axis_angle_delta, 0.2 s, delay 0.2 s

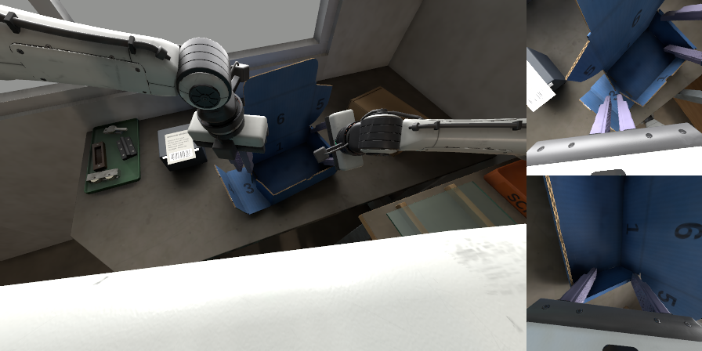R 502 -220 806, 60 6 -80, 79 16 60, 82. L 406 7 872, 14 -12 -98, -30 -95 7, 14. Base. Head -7 59. Camera 135 -7 1267, 52 -6 -85, -12 -99 0

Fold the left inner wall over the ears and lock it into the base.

right position: -0.3 -0.4 -1.9; rotation: -0.19 0.98 -0.10 3.9; gripper: 8.0
left position: -1.4 5.2 0.1; rotation: -0.09 0.05 0.99 36.3; gripper: 0.0
base: 0.0 0.0 0.0
